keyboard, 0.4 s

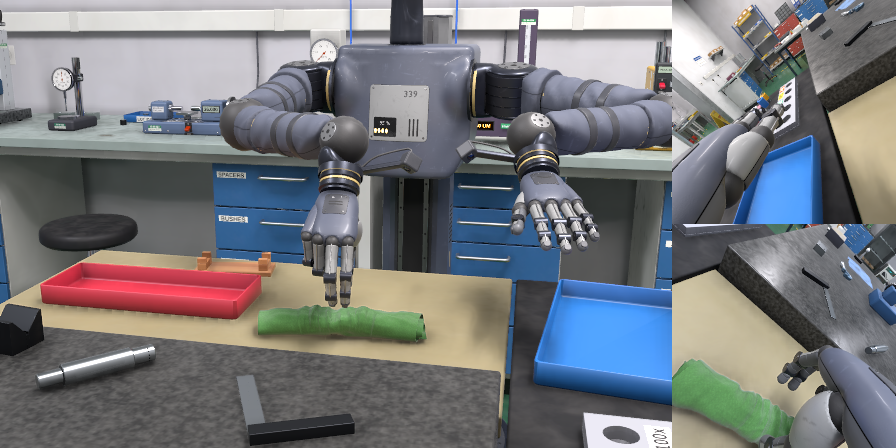R 8 367 1033, -1 100 0, -16 0 -99, 58, tips 15 10 124, 23 83 125, 6 84 125, -10 40 66, -21 39 60. L 279 327 1018, -1 95 -31, 3 31 95, 30, tips 55 -104 75, 27 -143 97, 5 -153 102, -18 -144 98, -40 -122 85. Base. Camera 1238, 0 26 97, 100 1 0

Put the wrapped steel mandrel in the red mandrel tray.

R> a3 f30 w6 z5 thumb 0 -3 0 index 0 3 0 middle 0 1 0
